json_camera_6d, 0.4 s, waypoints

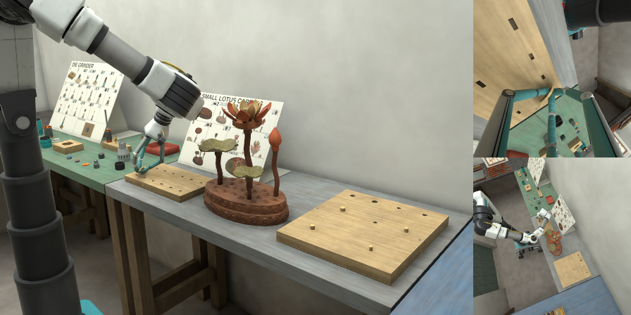R -347 42 1523, -46 81 37, -87 -49 -2, 2, tips 0 -13 199, 4 2 199, -5 1 199. Base. Camera 543, -4 -95 -31
{"arm": {"position": [-0.347, 0.042, 1.523], "rotation": [-0.161, 0.336, -0.928, -0.874, -0.486, -0.024], "gripper": 0.002, "thumb": [0.000, -0.013, 0.199], "index": [0.004, 0.002, 0.199], "middle": [-0.005, 0.001, 0.199]}, "base": [0.000, 0.000, 0.000]}

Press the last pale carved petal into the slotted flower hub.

{"arm": {"position": [-0.349, 0.050, 1.518], "rotation": [-0.120, 0.354, -0.927, -0.864, -0.497, -0.078], "gripper": 0.002, "thumb": [0.000, -0.006, 0.196], "index": [-0.007, -0.003, 0.194], "middle": [0.006, -0.004, 0.194]}, "base": [0.000, 0.000, 0.000]}
